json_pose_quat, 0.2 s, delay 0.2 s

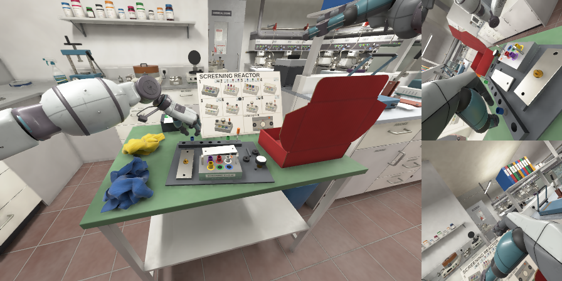R 650 -363 453, 78 57 -26, 62 -75 24, 119, tips 21 -14 152, 30 130 154, 6 130 155. L 842 -37 83, 38 -19 -90, 32 95 -6, 12, tips 21 -35 153, 23 -80 155, 8 -54 93. Camera 265 -17 403, 83 -16 -54, -19 -98 0
{"right": {"position": [0.650, -0.363, 0.453], "rotation": [0.115, -0.719, -0.337, -0.597], "gripper": 0.119, "thumb": [0.021, -0.014, 0.152], "index": [0.030, 0.130, 0.154], "middle": [0.006, 0.130, 0.155]}, "left": {"position": [0.842, -0.037, 0.083], "rotation": [0.209, 0.152, 0.964, -0.064], "gripper": 0.012, "thumb": [0.021, -0.035, 0.153], "index": [0.023, -0.080, 0.155], "middle": [0.008, -0.054, 0.093]}}

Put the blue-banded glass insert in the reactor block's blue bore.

{"right": {"position": [0.650, -0.363, 0.452]}, "left": {"position": [0.841, -0.036, 0.074], "index": [0.023, -0.081, 0.155]}}
